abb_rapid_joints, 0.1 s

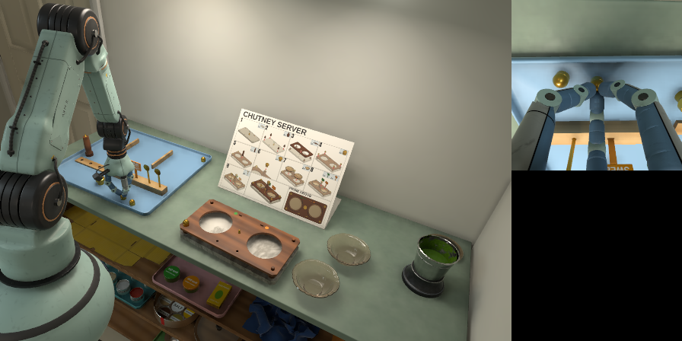R joints -24 35 122 -6 19 -33, 366 169 33, 0 0 -100, 47 88 0, 3, tips 0 -10 146, 10 6 146, -6 4 146. Torso joints 308. Base. Camera -316 -653 831, 74 36 -56, 48 -88 7
MoveAbsJ [-23.8,34.9,121.6,-6.2,18.9,-32.6], vmax, fine, tool0;
g_MoveTo 3.0;
Set_thumb [0.0,-9.8,146.0];
Set_index [10.1,5.5,146.1];
Set_middle [-6.1,3.9,145.8];
Set_torso [308.0];
Set_base [0.0,0.0,0.0];

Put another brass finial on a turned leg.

MoveAbsJ [-23.8,35.0,121.5,-6.4,18.8,-32.4], vmax, fine, tool0;
g_MoveTo 19.7;
Set_thumb [0.0,-20.8,146.0];
Set_index [20.1,11.5,146.1];
Set_middle [-18.1,10.9,145.8];
Set_base [-0.1,-0.2,0.0];
